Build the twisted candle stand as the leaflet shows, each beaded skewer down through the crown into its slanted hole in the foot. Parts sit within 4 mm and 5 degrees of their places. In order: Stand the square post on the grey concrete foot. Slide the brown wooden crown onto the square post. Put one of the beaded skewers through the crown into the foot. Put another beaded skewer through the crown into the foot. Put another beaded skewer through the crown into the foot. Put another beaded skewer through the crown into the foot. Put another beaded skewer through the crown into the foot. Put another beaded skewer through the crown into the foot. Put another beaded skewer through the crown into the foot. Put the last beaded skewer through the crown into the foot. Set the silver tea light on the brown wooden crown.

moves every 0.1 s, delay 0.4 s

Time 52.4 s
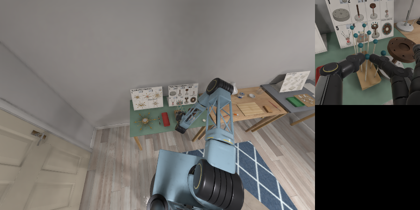C553 R571755412521543588597500476007t500483675i530603673m500513678r470602673e601620369

R501447501
R501445500499500500500
R501444500
R502446502
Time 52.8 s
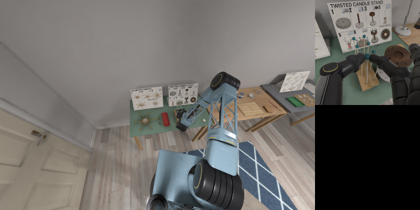C553 R571738412521543588597500476007t500483675i530596676m500513678r470595676e601600365

R504449504
R513457508498500501500
R524468514496500502500
R536481521494501504500
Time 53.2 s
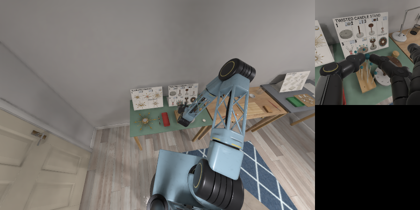C553 R571715412521544587597500477007t500483675i530595676m500513678r470595676e601576356

R544491527493501505500
R550497530492502505500
R553499531492502505500
R552498531492502505500
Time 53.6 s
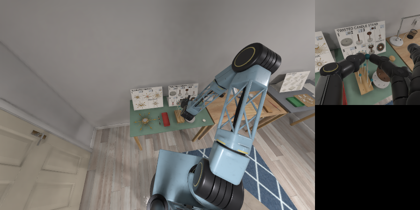C553 R576700416521547586597500476007t500483675i530595676m500513678r470595676e603561347

R551498530492501505500
R549498530492501505500
R550498530492501505500
R551499530492502505500
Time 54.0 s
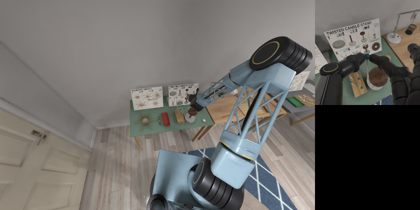C553 R593697427520556580596504473007t500483675i530595676m500513678r470595676e610553336

R551499530492502505500
R544501527492502504500
R536505520493501503500
R523512511496501502500
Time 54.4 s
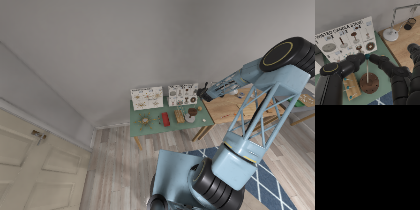C553 R613696440517566573595507471007t500483675i530595676m500513678r470595676e616552332

R512518502498501501500
R502523495
R496526492500500500500
R494527491
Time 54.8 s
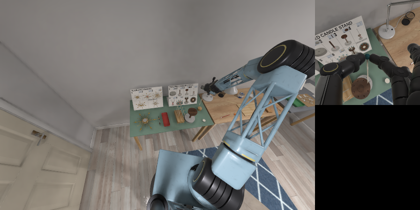C553 R632697451514575564594510468007t500483675i530595676m500513678r470595676e617556335

R494525491
R496520492
R497515495
R498509497
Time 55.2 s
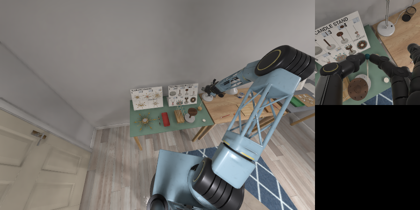C553 R633705450514576564594510467007t500483675i530595676m500513678r470595676e620560337

hold
hold
hold
R501501500500500501500
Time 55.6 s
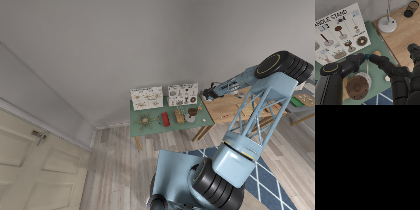C553 R631713447514576564594510467007t500483675i530595676m500513678r470595676e623565338

R501502499501501501500
R501503498503501501500
R500503498504501502500
R500502499504502502500
R500502499504502502500
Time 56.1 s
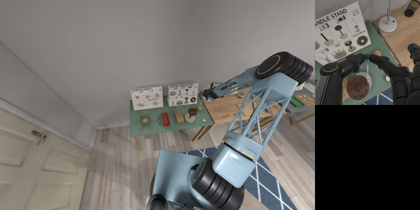C553 R631714446514576564594511467007t500483675i530595676m500513678r470595676e625566337

R499503499504501501500
R500504498503501501500
R500504498
R501504499501500501500
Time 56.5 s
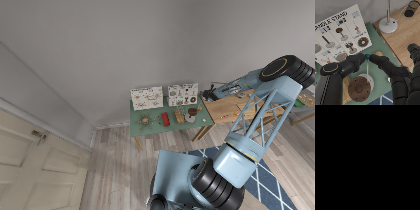C553 R630714446514572568593515465007t500483675i530595676m500513678r470595676e630569335

hold
hold
hold
R500500501499500500500
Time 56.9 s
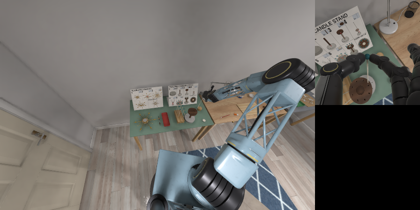C553 R630715445514571569592517465007t500483675i530595676m500513678r470595676e633571334

R500500502498500500500
R500499502498499500500
R500501501497499500500
R501502500
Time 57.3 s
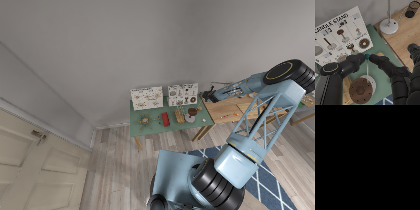C553 R630715445513571569592517465007t500483675i530595676m500513678r470595676e634571334

R500503500
hold
hold
hold
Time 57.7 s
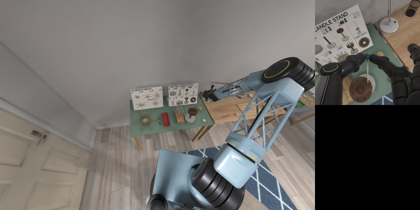C553 R630715446513573567592516465007t500483675i530595676m500513678r470595676e631569335

R500503499
R499506498
R499508497
R499508497
R499507496
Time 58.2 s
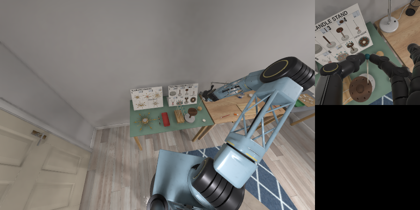C553 R630715446513573567592516465007t500483675i530595676m500513678r470595676e631570335

R498509495
R496516493
R494525491
R493533489
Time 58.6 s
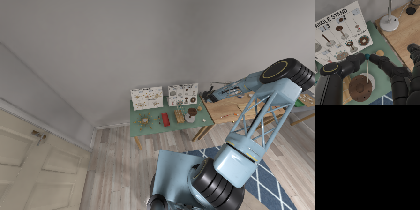C553 R629718444513573567592516465007t500483675i530595676m500513678r470595676e632571335

R493537487e507523507
R492539486e507525508
R491539486e508527507
R491539486e509528506
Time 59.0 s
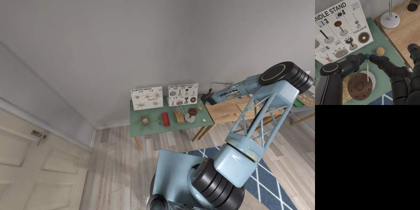C553 R627727441513573567592516465007t500483675i530595676m500513678r470595676e635577337

R492539486e509529505
R493533488e507525504
R494526491e505519503
R496515495e503510501
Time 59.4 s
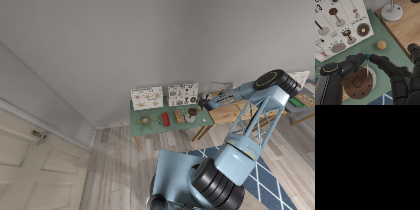C553 R624740436513573567592516465007t500483675i530595676m500513678r470595676e638586339

R499506498
R500502499
hold
hold
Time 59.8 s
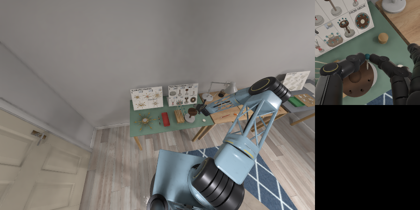C553 R621752431513573567592516465007t500483675i530595676m500513678r470595676e641598342

R500502500
R500504499
R499506499
R499507498
R499507498
R500506498
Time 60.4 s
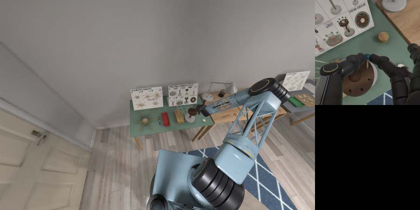C553 R621753431513573567592516465007t500483675i530595676m500513678r470595676e641599342

R500506499
R499506498
R498507498
R499507498
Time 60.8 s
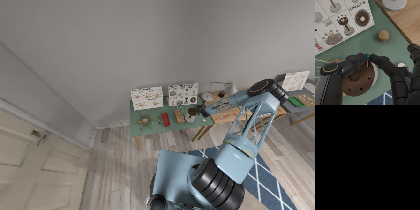C553 R620755430513573567592516465007t500483675i530595676m500513678r470595676e642601342

R499506499
hold
hold
hold
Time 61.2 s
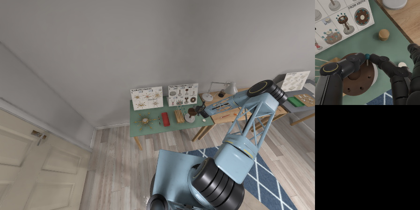C553 R620757429513573567592516465007t500483675i530595676m500513678r470595676e642603342

R501501500t500506498m500490496
Rt500499500m500499500
Rm500501500
hold
Rt500500499m500501500
Rt500499500
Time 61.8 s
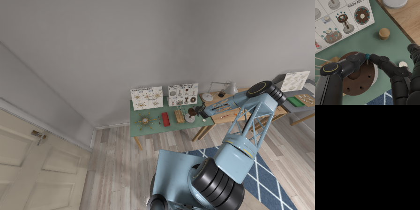C553 R619758429513573567592516465007t500483675i530595676m500513678r470595676e642604342

Rt500495500i500502499m500504500r500502499
Rt500494500i500515492m500506499r500515492
Rt500496500i500517491r500520489
Rt500499500i500516490m500502500r500520488
